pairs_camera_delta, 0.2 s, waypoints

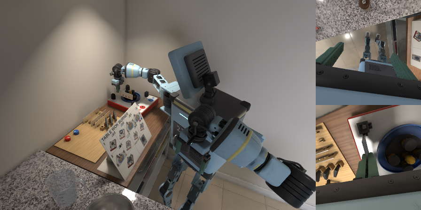R -349 -123 1558, -10 83 54, 45 -45 77, 2. L 121 214 688, -10 83 54, -65 -47 60, 110. Base. Camera 1825, 10 -84 -54

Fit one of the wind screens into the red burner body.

R: position x=-1 y=+8 z=+6 rotation rx=-0.3 ry=+0.6 rz=-0.1 grip=-2 | L: position x=+0 y=+0 z=+0 | base forward=+0 left=+0 turn_left=+0.0
